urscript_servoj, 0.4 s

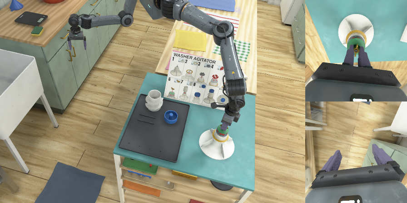R joints 15 -5 -1 87 18 -98 87, 529 -203 73, 8 13 -99, 97 -23 4, 94. L joints 85 117 -114 54 -68 19 159, -39 830 177, 0 0 -100, -77 -64 0, 17. Torso joints 570. Base. Camera 638 1391 1238, -28 -60 -75, -93 37 4
servoj([0.2600, -0.0871, -0.0204, 1.5253, 0.3208, -1.7139, 1.5244]) # right
rq_move(0) # right
servoj([1.4760, 2.0498, -1.9875, 0.9404, -1.1824, 0.3263, 2.7757]) # left
rq_move(208) # left
set_torso([0.570])
set_base([0.000, 0.000, 0.0000])

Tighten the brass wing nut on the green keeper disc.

servoj([1.3250, 2.0368, -2.0026, 1.0006, -1.0572, 0.4316, 2.2866]) # left
rq_move(226) # left
set_base([0.000, 0.000, -0.0002])
